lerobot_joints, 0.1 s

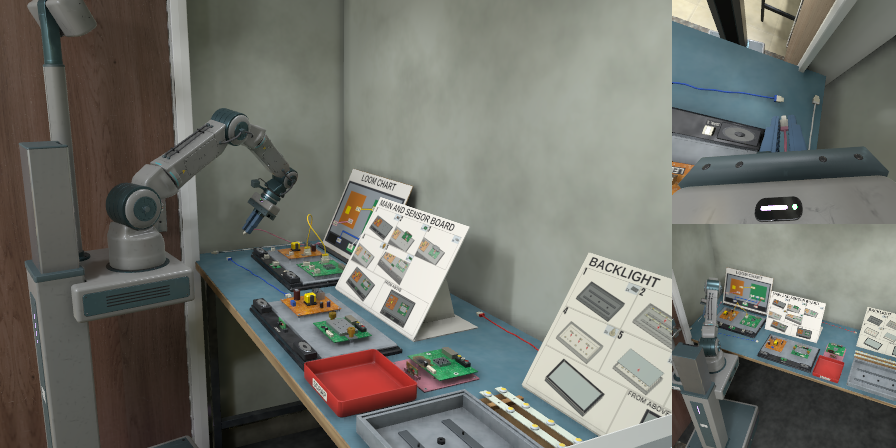R joints -13 55 14 75 12 81 6, 512 261 921, -59 16 -79, -13 95 29, 11. Torso joints 548. Base. Camera -392 -1655 1431, 54 81 -23, 83 -55 0
{"j1.pos": -13.1, "j2.pos": 54.9, "j3.pos": 13.9, "j4.pos": 75.0, "j5.pos": 11.5, "j6.pos": 81.1, "j7.pos": 6.4, "grip.pos": 10, "t1.pos": 547.6, "forward.pos": 0.0, "left.pos": 0.0, "turn_left.pos": 0.0}

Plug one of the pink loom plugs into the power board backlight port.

{"j1.pos": -5.1, "j2.pos": 44.8, "j3.pos": 19.2, "j4.pos": 88.0, "j5.pos": 12.1, "j6.pos": 69.9, "j7.pos": -11.0, "grip.pos": 0, "t1.pos": 547.4, "forward.pos": 0.0, "left.pos": 0.0, "turn_left.pos": 0.0}
